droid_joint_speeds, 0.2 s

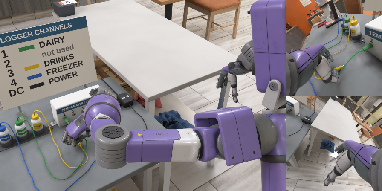R joints 151 20 -75 128 -88 103 -73, 375 18 190, -12 0 -99, 99 0 -12, 96, tips 15 -12 123, 21 106 124, 4 106 125, -13 107 122. L joints -2 96 30 98 58 -92 123, 447 588 21, 13 4 -99, 28 -96 0, 18, tips 17 -23 106, 17 -70 108, 7 -43 74, -10 -40 66. Torso joints 231. Base. Camera -419 594 844, 77 -24 -59, -29 -96 1

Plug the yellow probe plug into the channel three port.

[0.00, 0.00, 0.00, 0.00, 0.00, 0.00, 0.00, 0.00, 0.000, 0.000, 0.000, 0.000, 0.000, 0.000, 0.000, 0.000, 0.000, 0.000, 0.000, 0.000, -0.06, -0.02, -0.05, 0.00, -0.03, 0.10, 0.04, 0.81, 0.000, 0.000, 0.000, 0.000, 0.000, 0.000, 0.000, 0.000, 0.000, 0.000, 0.000, 0.000, 0.000, 0.000, 0.000, 0.00]
